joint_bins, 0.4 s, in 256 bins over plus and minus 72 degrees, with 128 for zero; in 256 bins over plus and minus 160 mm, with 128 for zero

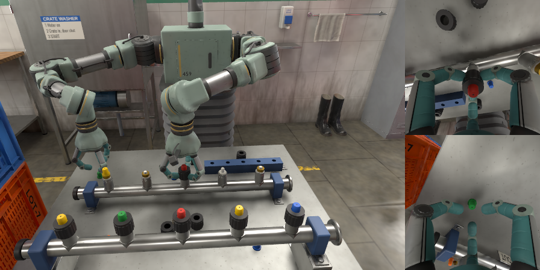R joints 74 65 -82 113 -132 104 96, 428 -353 38, 0 0 -100, -15 99 0, 36, tips 0 -26 133, 23 13 133, -23 12 133. L joints 96 -2 -106 65 -105 93 -37, 551 -60 85, 0 0 -100, 27 -96 0, 29, tips 0 24 132, 19 -12 132, -19 -10 132. Torso joints 321. Base. Camera 1141 -35 549, -87 4 -49, 5 100 -1

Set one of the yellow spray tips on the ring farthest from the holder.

128 128 128 128 128 128 128 65 128 128 128 128 128 128 128 128 128 130 127 124 127 134 124 47 25 128 128 128 129 130 128 128 128 128 128 128 128 128
